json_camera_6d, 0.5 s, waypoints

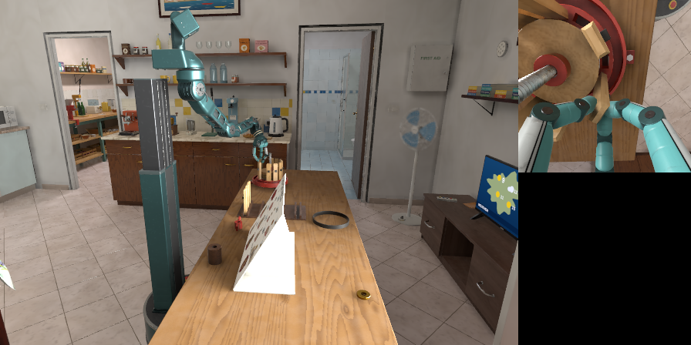R 7 -78 2052, 0 96 30, -78 -19 59, 5, tips 0 -18 152, 6 3 149, -6 4 148. Base. Camera 635, 0 -96 -28
{"arm": {"position": [0.007, -0.078, 2.052], "rotation": [-0.624, 0.228, -0.748, -0.782, -0.188, 0.595], "gripper": 0.005, "thumb": [0.000, -0.018, 0.152], "index": [0.006, 0.003, 0.149], "middle": [-0.006, 0.004, 0.148]}, "base": [0.000, 0.000, 0.000]}

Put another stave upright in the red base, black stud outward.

{"arm": {"position": [0.007, -0.079, 2.051], "rotation": [-0.623, 0.229, -0.748, -0.782, -0.188, 0.594], "gripper": 0.007, "thumb": [0.000, -0.019, 0.152], "index": [0.007, 0.004, 0.150], "middle": [-0.008, 0.004, 0.148]}, "base": [0.000, 0.000, 0.000]}
